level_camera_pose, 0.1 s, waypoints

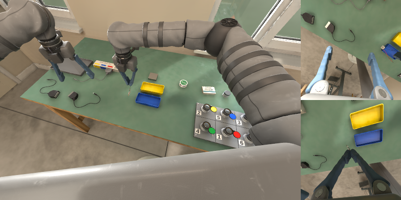R -111 477 423, 0 100 0, 94 0 -33, 0. L -349 408 398, 0 100 0, 99 0 13, 124. Camera 633, 0 84 55, 100 0 0
R472619356500600500594500467000 L413602350500600500599500513124

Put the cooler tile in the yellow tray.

R481619365500600500594500467000
